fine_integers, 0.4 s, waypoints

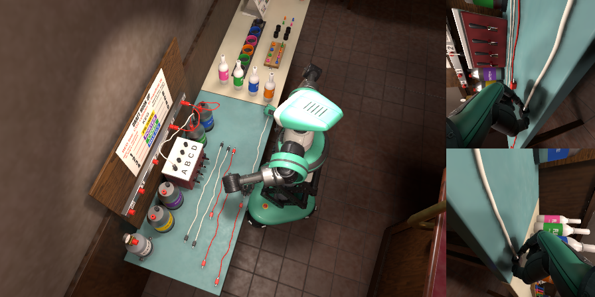R 237 -411 16, 1 -71 -71, 100 0 0, 10, tips 15 28 124, 16 63 126, 6 43 74, -10 40 66, -22 39 60. L 228 242 16, 0 71 -71, -100 0 0, 12, tips 15 -26 124, 15 -63 126, 6 -43 74, -10 -40 66, -22 -40 59. Base. Camera 100 830 1857, 18 -41 -89, -95 -32 -4
23661,-41064,1568,17548,17593,-7241,1022,1538,2773,12427,1568,6256,12565,641,4333,7402,-980,3992,6628,-2170,3889,5951,22812,24152,1642,-17632,17621,7300,1222,1488,-2618,12414,1546,-6329,12565,619,-4350,7396,-976,-3994,6609,-2154,-3962,5925,0,0,0

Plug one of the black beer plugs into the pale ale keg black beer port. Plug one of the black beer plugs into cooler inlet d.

23850,-41000,2168,17648,17671,-7151,0,1686,4755,11754,1895,4153,11763,641,4333,7202,-980,3992,6428,-2070,3889,5751,23066,24027,2242,-17610,17638,7293,627,1528,-3394,12228,1640,-5292,12250,614,-4361,7323,-985,-4093,6519,-2092,-3970,5838,-20,-3,1
